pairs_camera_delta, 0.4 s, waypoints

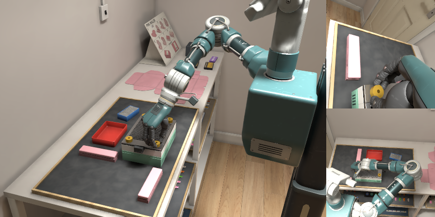R -23 117 1105, 0 87 49, -76 32 -57, 18, tips 15 29 124, 24 61 126, 6 63 125, -10 41 58, -21 39 53. Base. Camera 743, 2 -88 -48

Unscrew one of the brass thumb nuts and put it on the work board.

position x=+1 y=+0 z=-1 rotation rx=+0.0 ry=-24.7 rz=-13.3 grip=-15 thumb thumb_x=+1 thumb_y=+15 thumb_z=-4 index index_x=-2 index_y=-10 index_z=-3 middle middle_x=+0 middle_y=-7 middle_z=-3 ring ring_x=-1 ring_y=+1 ring_z=-2 little little_x=+0 little_y=+2 little_z=-2 | base forward=+0 left=+0 turn_left=+0.0
